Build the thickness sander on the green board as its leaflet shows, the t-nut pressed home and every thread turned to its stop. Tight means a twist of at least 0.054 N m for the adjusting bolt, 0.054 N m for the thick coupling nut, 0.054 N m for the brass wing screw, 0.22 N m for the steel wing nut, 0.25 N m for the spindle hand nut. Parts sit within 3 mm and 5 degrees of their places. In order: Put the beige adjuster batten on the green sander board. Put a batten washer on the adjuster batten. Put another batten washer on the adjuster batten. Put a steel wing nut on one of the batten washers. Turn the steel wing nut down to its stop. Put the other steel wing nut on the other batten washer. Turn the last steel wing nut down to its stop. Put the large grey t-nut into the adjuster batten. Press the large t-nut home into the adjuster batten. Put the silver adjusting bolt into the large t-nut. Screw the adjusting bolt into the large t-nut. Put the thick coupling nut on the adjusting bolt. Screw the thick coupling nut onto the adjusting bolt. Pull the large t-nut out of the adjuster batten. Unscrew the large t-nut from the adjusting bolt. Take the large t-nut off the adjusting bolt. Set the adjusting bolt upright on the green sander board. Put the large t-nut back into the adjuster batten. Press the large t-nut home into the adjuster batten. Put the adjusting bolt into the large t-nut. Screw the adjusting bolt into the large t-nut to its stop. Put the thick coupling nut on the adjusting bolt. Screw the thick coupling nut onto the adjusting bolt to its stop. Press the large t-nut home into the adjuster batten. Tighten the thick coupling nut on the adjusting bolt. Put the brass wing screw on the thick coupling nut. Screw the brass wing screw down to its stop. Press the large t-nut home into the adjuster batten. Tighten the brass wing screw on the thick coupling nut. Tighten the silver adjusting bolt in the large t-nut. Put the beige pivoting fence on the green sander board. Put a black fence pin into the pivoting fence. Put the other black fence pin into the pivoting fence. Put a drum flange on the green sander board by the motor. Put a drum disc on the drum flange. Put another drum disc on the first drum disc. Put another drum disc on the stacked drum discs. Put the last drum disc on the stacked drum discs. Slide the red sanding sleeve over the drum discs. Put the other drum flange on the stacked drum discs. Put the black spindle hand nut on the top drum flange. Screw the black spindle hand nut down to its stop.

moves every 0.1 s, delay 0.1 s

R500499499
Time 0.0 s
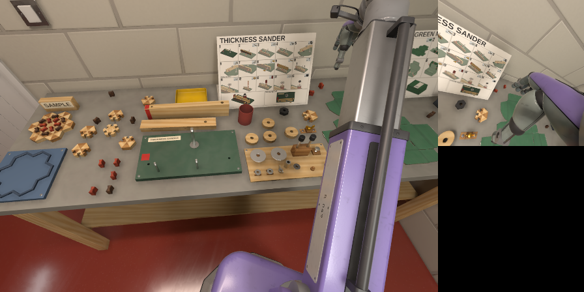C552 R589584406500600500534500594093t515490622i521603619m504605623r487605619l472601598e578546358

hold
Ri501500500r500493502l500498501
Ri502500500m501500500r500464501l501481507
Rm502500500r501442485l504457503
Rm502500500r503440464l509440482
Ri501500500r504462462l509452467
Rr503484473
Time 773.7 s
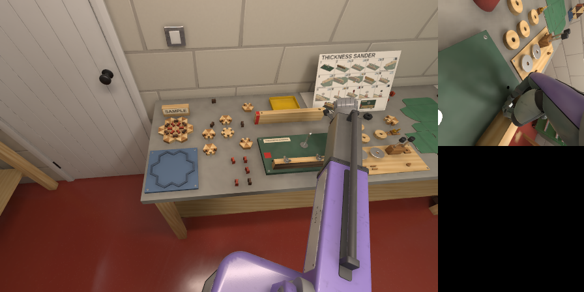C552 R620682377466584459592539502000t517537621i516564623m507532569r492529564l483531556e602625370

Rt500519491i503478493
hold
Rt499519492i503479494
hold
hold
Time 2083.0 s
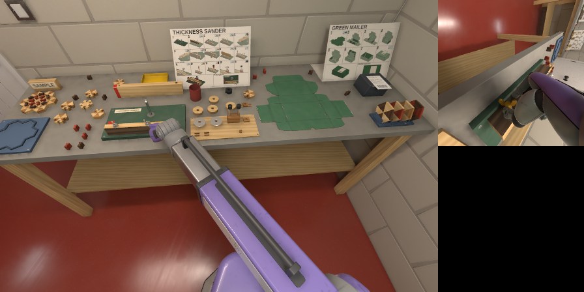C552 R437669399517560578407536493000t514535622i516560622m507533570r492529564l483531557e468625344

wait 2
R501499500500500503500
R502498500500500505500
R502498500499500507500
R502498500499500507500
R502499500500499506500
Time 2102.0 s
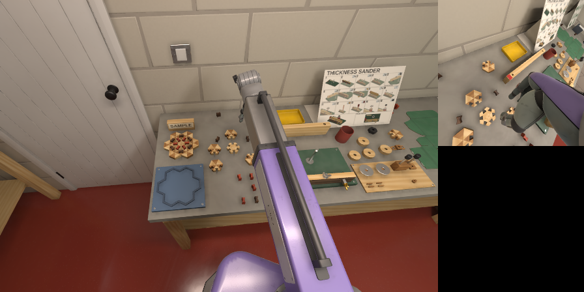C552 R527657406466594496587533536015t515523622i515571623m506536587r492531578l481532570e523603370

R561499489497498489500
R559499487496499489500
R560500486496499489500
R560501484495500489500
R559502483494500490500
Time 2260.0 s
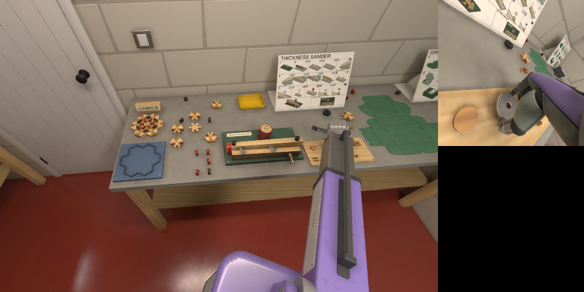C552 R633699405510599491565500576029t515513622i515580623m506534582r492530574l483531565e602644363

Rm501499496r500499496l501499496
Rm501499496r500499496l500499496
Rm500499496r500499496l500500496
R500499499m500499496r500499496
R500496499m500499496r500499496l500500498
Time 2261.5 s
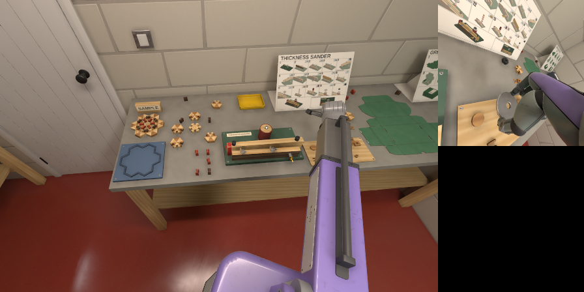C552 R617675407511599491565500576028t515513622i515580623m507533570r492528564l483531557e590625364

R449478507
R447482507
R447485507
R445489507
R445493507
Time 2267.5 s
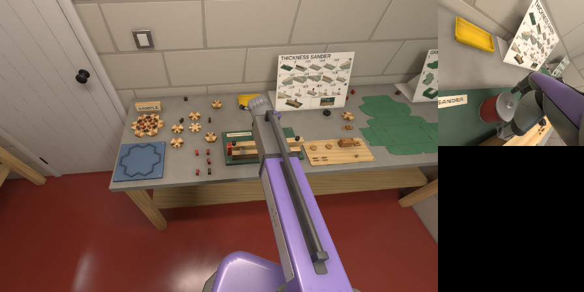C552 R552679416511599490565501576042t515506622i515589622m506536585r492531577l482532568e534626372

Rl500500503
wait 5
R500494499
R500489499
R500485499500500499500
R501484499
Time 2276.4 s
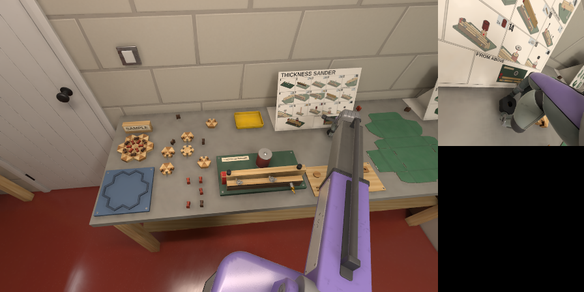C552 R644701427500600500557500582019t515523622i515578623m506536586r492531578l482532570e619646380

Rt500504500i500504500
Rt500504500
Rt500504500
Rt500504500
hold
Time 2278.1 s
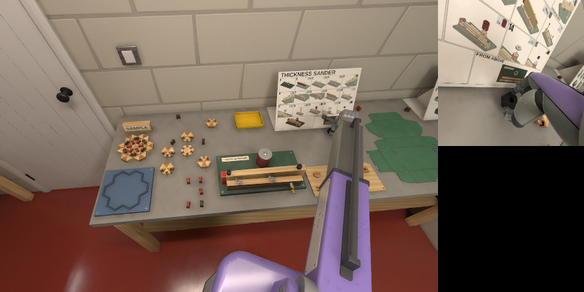C552 R644701427500600500557500582007t515535621i516581623m506534582r492530574l483531565e619646380

Rm501499496r500499496l501499496
Rm501499496r500499496l501500497
Rt503522490m500499496r500499496l500500498
Rm500499496r500499496l500500498
hold
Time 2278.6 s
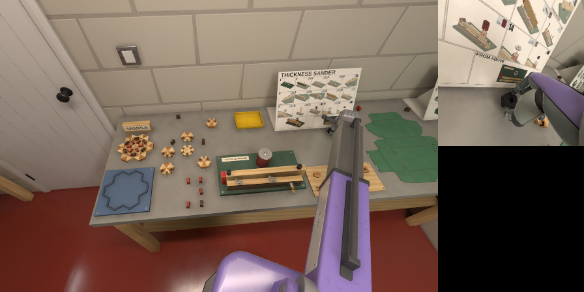C552 R644701427500600500557500582006t515535622i516581623m507532576r492529569l484530559e619646380

Rm500500497r500500496l500501499
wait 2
R499495499m500501498r500501497
R499491499
R499485499
R500480499
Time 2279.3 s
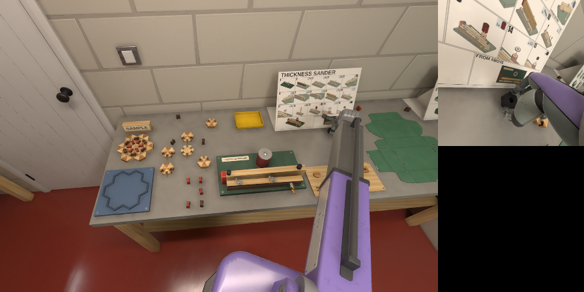C552 R643699427500600500557500582006t515535622i516581623m507533570r492529564l483531557e619645380

R500476499
R500477499
R500484499
R500493499
hold
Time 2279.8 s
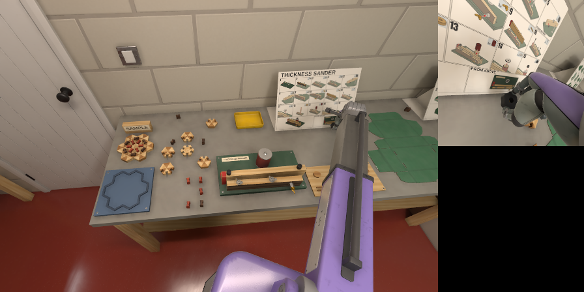C552 R643690427500600500557500582006t515535622i516581623m507533570r492529564l483531557e619636380

hold
B496502500
B485508500
B471515500
B460520500
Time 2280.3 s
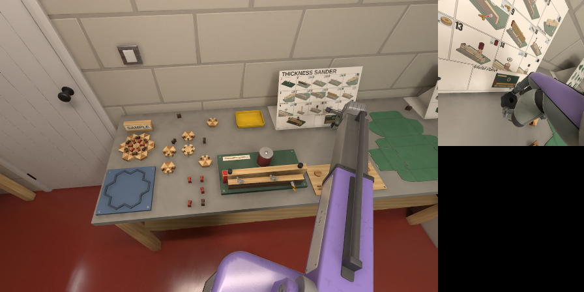C553 R643690426500600500557500582006t515535622i516581623m507533570r492529564l483531557e619636380

B456522500
B460520500
B472514500
hold
hold
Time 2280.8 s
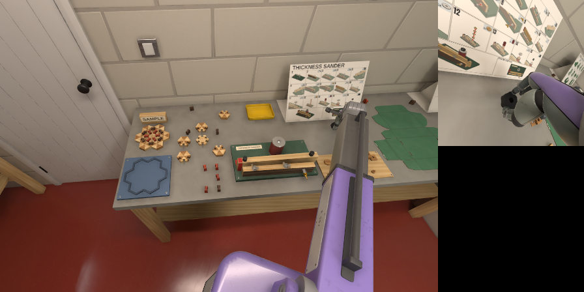C552 R644689427500600500557500582006t515535622i516581623m507533570r492529564l483531557e620636381

hold
hold
hold
hold
hold
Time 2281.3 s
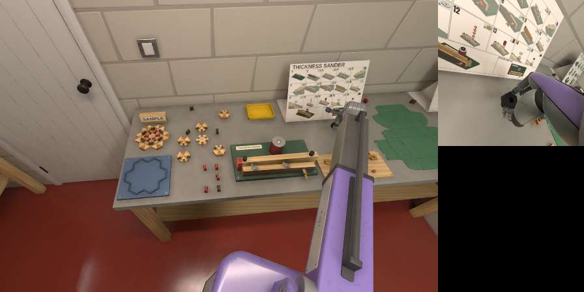C552 R643690427500600500557500582006t515535622i516581623m507533570r492529564l483531557e619636380

R496497497500487500500
R490496495500472500500
R480492490500461500500
R472489487500457500500
R463486484501454501500
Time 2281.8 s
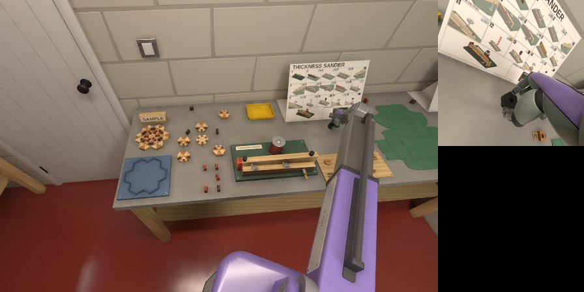C552 R638688424501600499522501598006t516535622i516581623m507533570r492529564l483531557e622635376

R456485482500453501500
R451483479500453501500
R449483478500454501500
R447482477500455502500
R446482477499456502500
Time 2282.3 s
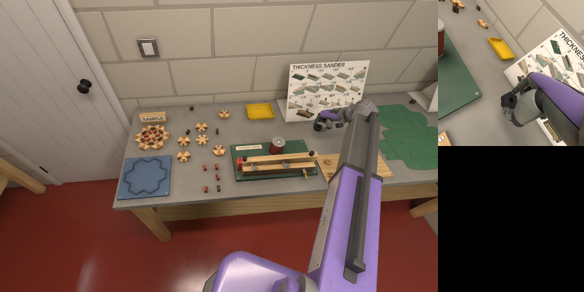C552 R615681415502600500446501584006t516535622i516581623m507533570r492529564l483531557e620629372

R446482477499458501500
R445483477499458501500
R445483477499457501500
R446483477499457501500
R446484477499456501500
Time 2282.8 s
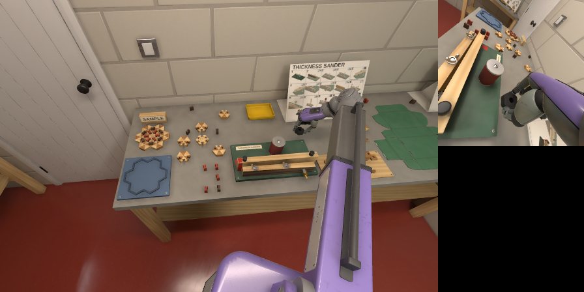C552 R588673404501600501403501526006t516535622i516581623m507533570r492529564l483531557e606622376

R448487478499457501500
R455494481499464501500
R466500485498475501500
R481502491498487501500
R493501496
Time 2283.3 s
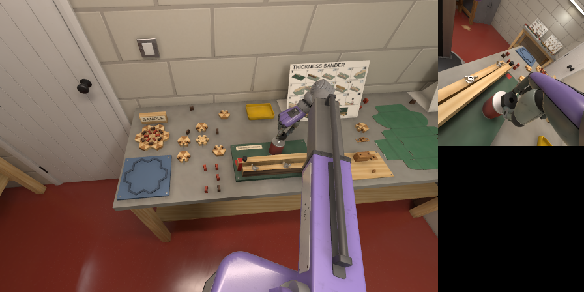C552 R566670396501600500405501468006t516535622i516581623m507533570r492529564l483531557e585619383

R499499498500499501500
hold
hold
hold
Rt503521491l501500500
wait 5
R501499498
hold
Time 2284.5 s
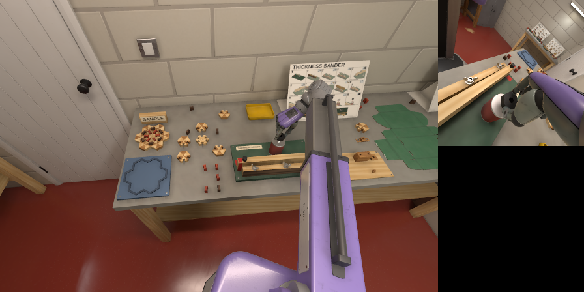C552 R565670395500600500406500466007t516535622i516581623m507533570r492529564l483531556e583620384

hold
hold
R499502499
R499504499500500499500
R499505499
R500504499
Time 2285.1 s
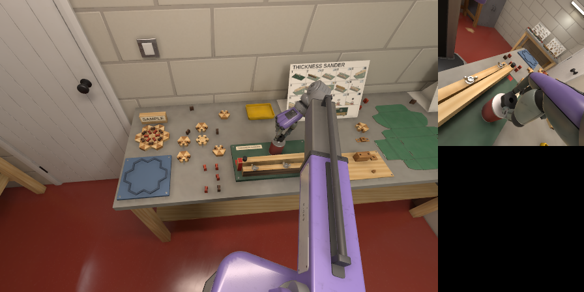C552 R565672395501600500406501466007t516535622i516581623m507533570r492529564l483531556e583620384

R500503499
R500502499
R500502499
R500502499
R500502499
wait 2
R500499499t502520492i501478498
R500497499
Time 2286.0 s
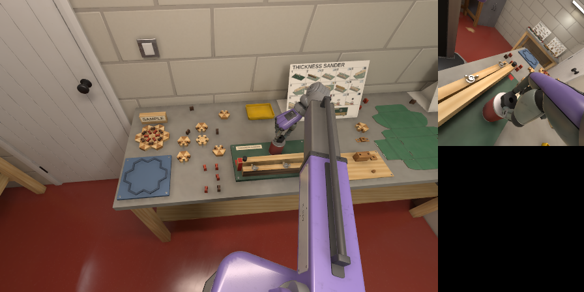C552 R565673395501600500406501466007t516535622i516580623m507533570r492529564l483531556e583622384

R501496499t502521491
R502496499
R502497499
R501499499
R501500499
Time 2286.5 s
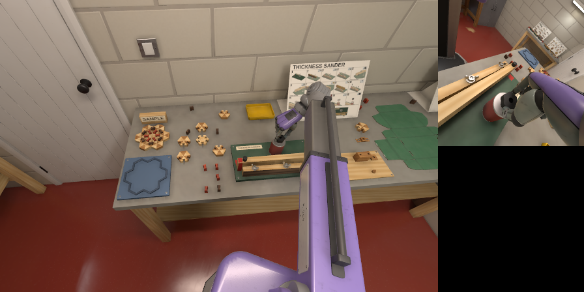C552 R565673395501600500406501466007t516535622i515581623m507533570r492529564l483531556e583621383

R501502499
R501502499
R501502499
R501502499
hold
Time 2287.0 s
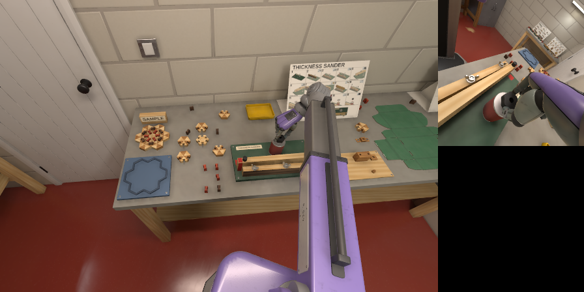C552 R565673395501600500406501466006t516535622i515581623m507533570r492529564l483531556e583622384

R501502499
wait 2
R501502498500515500500
R501502497500531500500
R502502495501545500500
R501502495501551500500
R500502495501555500500t501520492
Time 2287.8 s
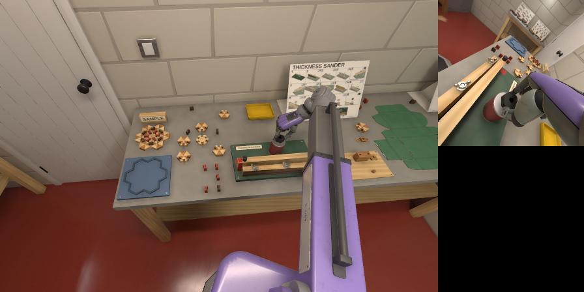C552 R565673395501600500400501501006t516535622i515581623m507533570r492529564l483531556e585622374

R499502495500556500500
R499502496501556500500
R498502497501557499500
R498502498501556499500
R498502498501557499500
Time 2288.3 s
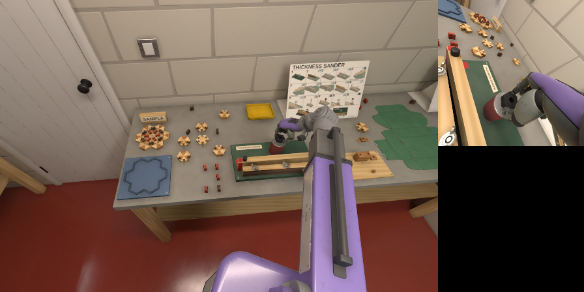C552 R564673393500600499443501582007t515535622i515581623m507533570r492529564l483531556e576622349

R498502499501557499500
R497502500501556499500
R497502501501556499500
R498502502501556499500
R499502502500556499500
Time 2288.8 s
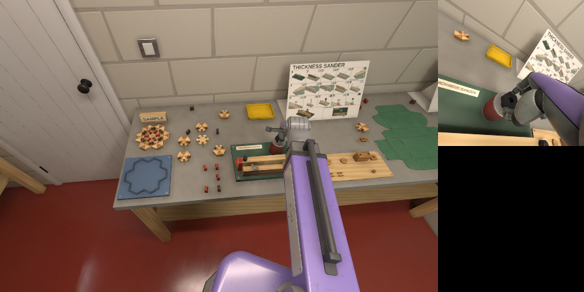C552 R562673392499600499535501594007t515535622i515581623m507533570r492529564l483531556e554622341

R500502503500557499500
R500502503500557499500
R501502504500557499500
R502502504499557499500
R502502504499555499500
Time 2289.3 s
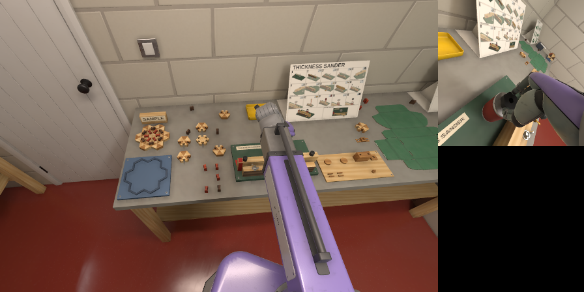C552 R561673394499600501597501524007t515534622i515579623m507533570r492529564l483531556e537622358

R502502503499550499500t504521491i502481498
R503502502499542500500
R503502501499526500500
R502501500
Rt506522491i501481498
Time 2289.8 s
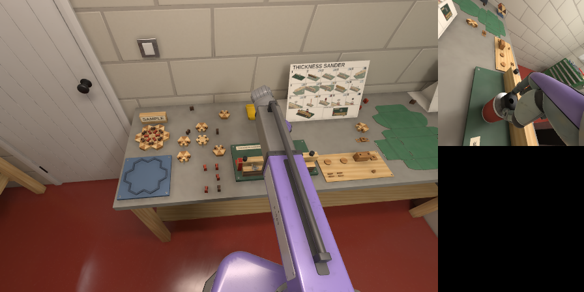C552 R561673395500600501587501451007t513533622i516579623m507533570r492529564l483531556e537622380

hold
hold
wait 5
R502501499t503512497i500490500r500500499
R503501498t500499500i500499500r500500499l500500499
R505501497i500501500r499500500l499500500
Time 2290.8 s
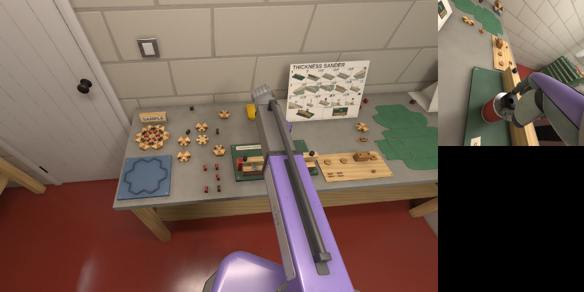C552 R561673395500600500587500450008t514533622i516579623m507533570r493529564l483531556e537622381

R505500497r499500500l500500501
R505499497t500502499i500502500r500500501l501500501
R504499497t501502499i500502500r501500500l501500500
Rt501501499i500504500
Ri500502500r500500499
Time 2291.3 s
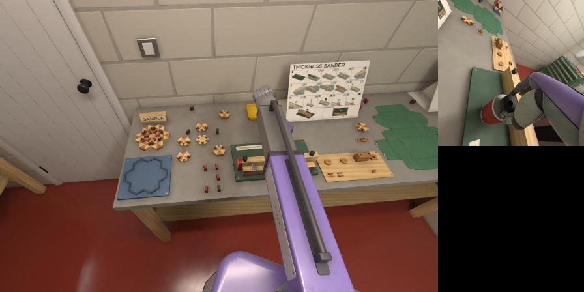C552 R563673394500600500586500450016t513526623i516581623m507533570r493529565l483531556e538622380

Rt501504499
Ri500498500
Rt501505498i500497500
Rt501506498i500497500
Ri500498500
Rt501507499i500498500
Ri500497500
Rt501508499i500497500
Ri500497500
Rt502509498
hold
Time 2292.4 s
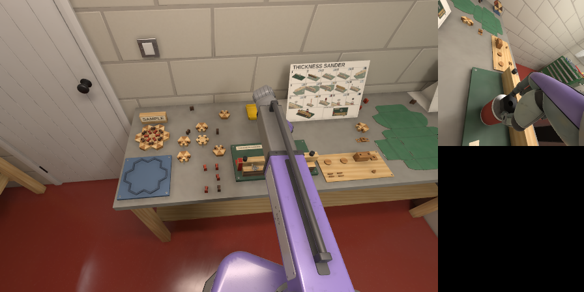C552 R563673394500600500586500450013t514526622i516576623m507533570r493529564l483531556e538622380

Rt502509498i500499500
hold
Rt502510498
hold
hold
Rt502510497
Rt502511497
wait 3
Rt502511497
Rt502512497
Rt502518496i500494500
Rt502515496i500498500
Rt502510497i500503500m500500503r500500502l500500502
Rt502501498i500508500m500502506r499501507l500500505
R503499498500498499500t502494498i499511499m500502508r499500505l500501510
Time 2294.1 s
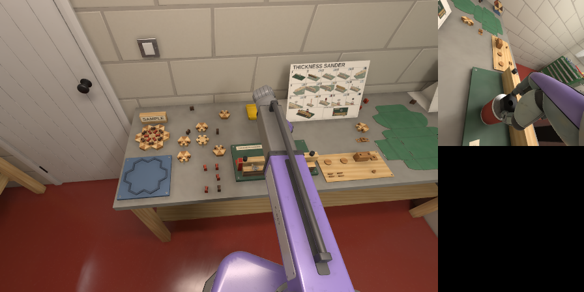C552 R563673394500600500586500450012t514527622i516575623m507533570r493529564l483531556e538622380

R503499498500480499500t502491498i499507499m499502511r499502509l500500506
R501499499500458500500t503490499i500502500m499502510
R500499498500444500500t501490500m500501506l500500505
R500498499500440500500t499493501m500501503r500501503l499502506
R501498499501440500500m500501502
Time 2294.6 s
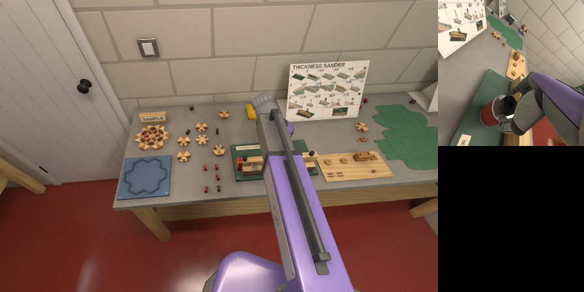C552 R563674394500600499600500494030t517515621i515584623m506536584r492531575l483531565e537622367

R501498499501440500500l500501502
R500499498501440500500l500500502
R500499498501440500500m500500501
R501498499501441501500
R502498499502442501500
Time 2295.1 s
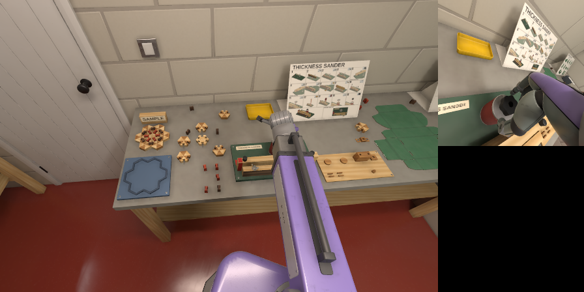C552 R562674394501600498556501583034t515511621i516584623m506536586r492531578l482532570e548622345

R502498500502442502500
R501498499501442502500
R501498500501441501500
R501498500501440501500
R501498500500440502500
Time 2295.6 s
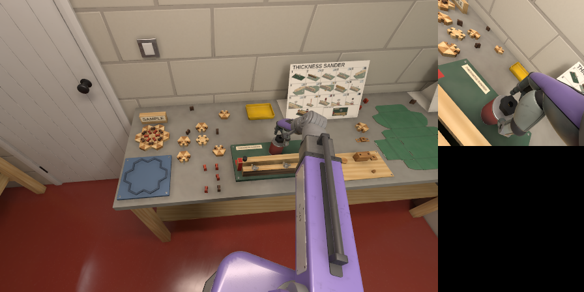C552 R562674394502600499459501591034t515511621i516584623m506536587r492531578l482532571e570622346

R501498500499439502500
R501499500499441501500
R501499499499441501500
R500498499499446501500
R501498500499453501500
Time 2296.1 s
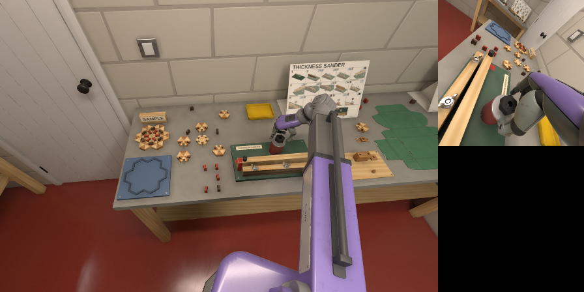C552 R562674394501600501401501513034t515511621i516584623m506536587r492531578l482532571e583622370

R501499500499469501500
R500499499
R500499498499497500500
hold
hold
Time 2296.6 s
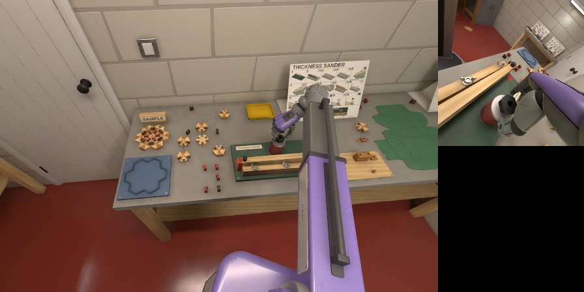C552 R562674394500600500405500468034t515511621i516584623m506536587r492531578l482532571e581622382

Rt500501501i500498500
Rt500504501i500495500
Rt500508500i500492500
Rt500510500i499490500
Rt500508500i500489500
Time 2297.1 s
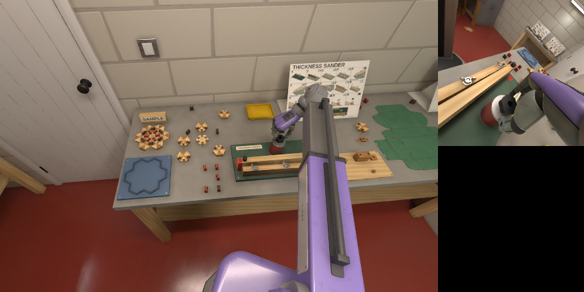C552 R562674394500600500405500468025t515516622i516578623m506536587r492531578l482532571e581622382

R501499499500501500500t500506500i500491500
Rt500504500i500498500
Rt500497499i500492499
Rt501507497i502481497m500499497r500499497l501500497
Rt502518494i504471493m500498496r500499496l502499496
Rt502521493i505469491m500498496r500499496
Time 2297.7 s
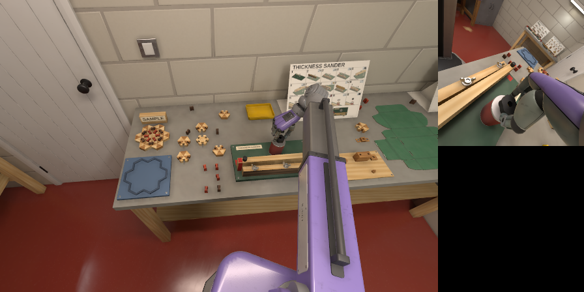C552 R562674394500600500405500468017t515521622i515571623m506536586r492531577l482532570e581622382

Rt502525492i505467490m500498496r500499496l502500496
R502498499500501500500m500498496r500499496l502500496
Rt503524492m500499496r500499496l501499496
R502499499m500499496r500499496l501499496
Rm501499496r500499496l501499496
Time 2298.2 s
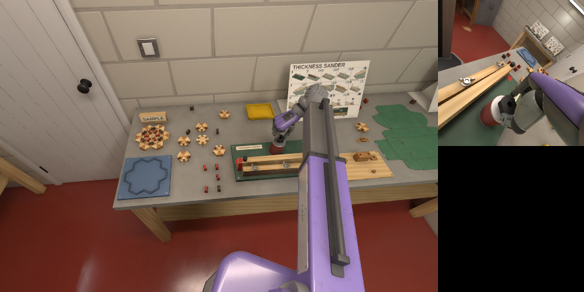C552 R562673394500600500405500469013t514522621i517569623m506533580r492530572l483531563e581622382

Rt504524492m501499496r500499496
R502499499500512500500m500499496r500499496l500500498
R502499499500533499500t505524492m500499496r500500496l500501499
R502499499501551499500
R502499499501559500500m500500497r499500497l500501499
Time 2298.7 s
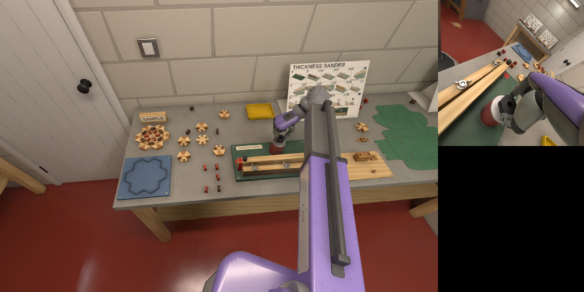C552 R562674394500600499401500487012t515523621i517569623m507532574r492528566l483530558e583622378

R502499498501560500500
R502499498501560500500
R501499498501561500500
R501499498501561499500
R501499497501560499500
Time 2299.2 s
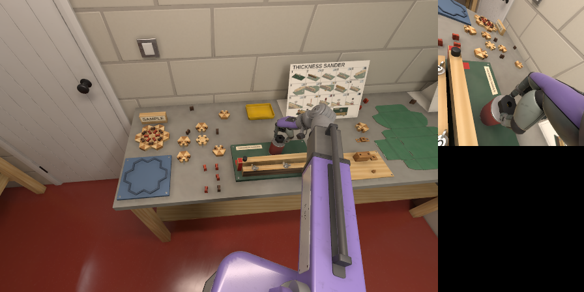C552 R563674395500600499438501578013t515522621i517568623m507532571r492528565l483531557e576622352

R500499497501559499500
R499499497501557499500
R499499498501558499500
R499499498501558499500
R499499498501559499500t506525492m500501499r500501498
